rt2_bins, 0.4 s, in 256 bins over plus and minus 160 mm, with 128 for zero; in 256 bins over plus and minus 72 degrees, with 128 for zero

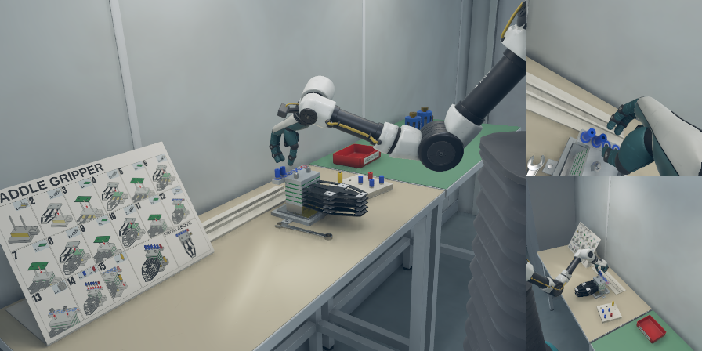R 579 -355 1013, 6 -5 -100, 78 -62 7, 26, tips 15 26 124, 24 67 125, 6 67 125, -10 42 59, -22 41 54. Base. Camera 383 853 1394, 20 -92 -33, -98 -19 -7

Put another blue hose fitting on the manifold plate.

0 69 75 127 130 128 115 186 128 128 128 128 128 128 128 128 128 128 127 131 128 128 130 128 128 128
